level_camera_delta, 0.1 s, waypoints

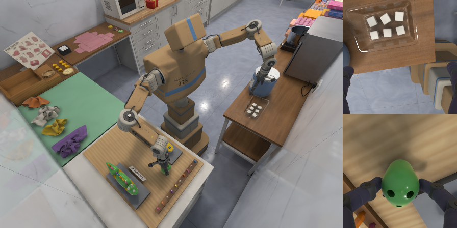R -110 1043 376, 0 100 0, -33 0 94, 44, tips 0 -30 146, 0 31 146. L 564 872 887, 0 100 0, -74 0 -67, 126, tips 0 75 146, 0 -74 147. Base. Camera 1915, -5 79 61, 100 7 0

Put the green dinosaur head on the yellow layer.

R500480510500500500486t500527490i500460483 L502502498500500500500 B500500500
